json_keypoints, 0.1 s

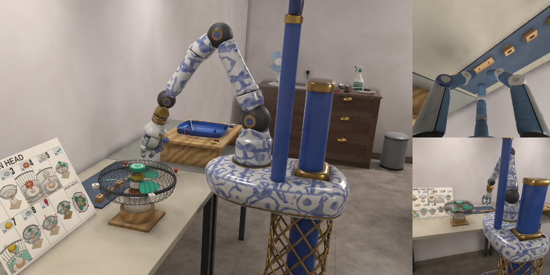R 506 4 128, 34 1 -94, 86 39 31, 23, tips 0 -19 147, 17 10 146, -16 10 147. Base. Camera -200 1497 682, 28 -92 -28, -95 -30 4
{"arm": {"points": [465.8, 2.6, 241.4, 488.0, -4.3, 121.7, 524.7, 12.5, 135.1], "thumb": [0.0, -19.2, 146.7], "index": [17.0, 9.5, 146.4], "middle": [-16.3, 9.9, 146.6]}, "base": [0.0, 0.0, 0.000]}

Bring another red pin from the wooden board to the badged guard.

{"arm": {"points": [517.1, -32.9, 213.9, 528.0, -42.6, 92.9, 567.1, -28.6, 102.9], "thumb": [0.0, -19.1, 146.1], "index": [16.9, 9.3, 146.5], "middle": [-16.3, 9.3, 146.2]}}
